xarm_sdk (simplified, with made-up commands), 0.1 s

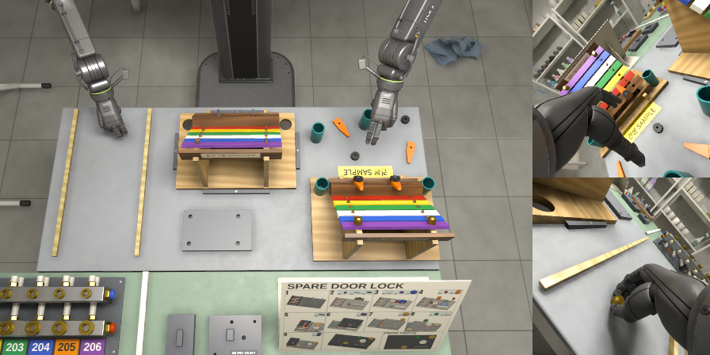R 449 -345 13, 0 0 -100, 97 25 0, 12, tips 13 26 104, 20 50 105, 5 52 105, -8 33 50, -18 33 45. L 513 370 152, 10 0 -100, -98 20 -10, 81, tips 13 11 103, 20 -89 104, 6 -90 105, -8 -33 56, -18 -33 50. Base. Camera 1049 79 1246, -34 1 -94, 1 100 0
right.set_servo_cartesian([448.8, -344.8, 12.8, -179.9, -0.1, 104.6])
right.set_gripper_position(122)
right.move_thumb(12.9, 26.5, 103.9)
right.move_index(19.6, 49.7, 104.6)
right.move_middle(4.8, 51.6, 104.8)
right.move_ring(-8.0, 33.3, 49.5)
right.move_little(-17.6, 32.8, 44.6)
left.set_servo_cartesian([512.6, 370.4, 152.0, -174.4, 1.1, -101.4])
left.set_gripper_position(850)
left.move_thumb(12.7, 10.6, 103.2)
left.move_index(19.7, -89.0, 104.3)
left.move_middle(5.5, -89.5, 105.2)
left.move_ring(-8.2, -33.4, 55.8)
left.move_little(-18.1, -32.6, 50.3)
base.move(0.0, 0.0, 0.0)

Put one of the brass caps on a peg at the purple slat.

right.set_servo_cartesian([448.8, -345.0, 14.2, -179.9, -0.1, 104.6])
right.set_gripper_position(0)
right.move_thumb(13.2, 35.5, 101.4)
right.move_index(18.9, 45.5, 103.4)
right.move_middle(4.8, 46.6, 102.8)
right.move_ring(-8.0, 34.4, 47.9)
right.move_little(-17.6, 33.8, 43.8)
left.move_thumb(12.6, 10.3, 103.3)
left.move_index(19.7, -89.0, 104.2)
left.move_ring(-8.3, -33.4, 55.6)
left.move_little(-18.0, -32.6, 50.3)
base.move(0.0, -0.1, 0.0)
